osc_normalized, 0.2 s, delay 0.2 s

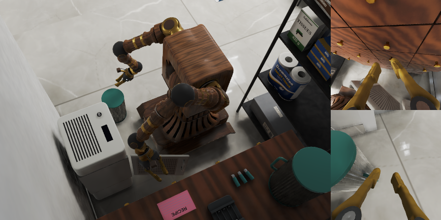R 337 -413 207, 67 -16 -73, -45 -87 -22, 29. L 404 432 677, -27 69 -67, 93 37 0, 27. Camera 601 771 2050, -23 -41 -88, -90 43 4

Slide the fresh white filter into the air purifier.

[-0.007, 0.023, -0.026, 0.000, 0.000, 0.000, 0.42, 0.000, 0.000, 0.000, 0.000, 0.000, 0.000, 0.46]
